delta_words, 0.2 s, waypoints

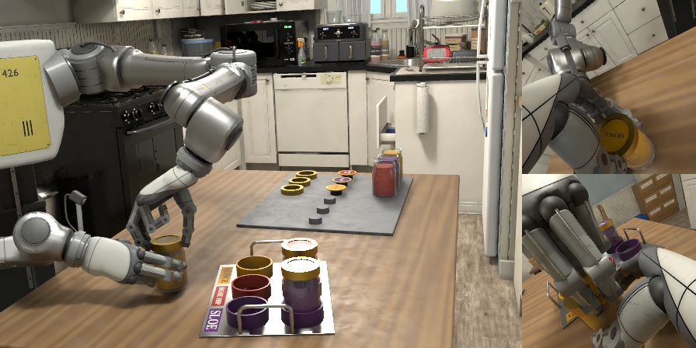R -196 440 1064, 68 47 57, 64 0 -77, 52, tips 13 16 134, 26 84 135, 7 85 135, -11 47 60. L -195 391 1064, 0 100 0, 100 0 0, 51, tips 13 -17 134, 25 -85 135, 6 -83 135, -11 -47 60. Base. Camera 484, -1 25 97, 100 6 0

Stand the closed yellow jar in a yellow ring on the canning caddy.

R near 1 ccw 1 close 15t501523496i499490499m500491499r500500500 L left 1 up 1 away 1 cw 1 close 15t502461489i498521496m501516495r500501500 B500500500
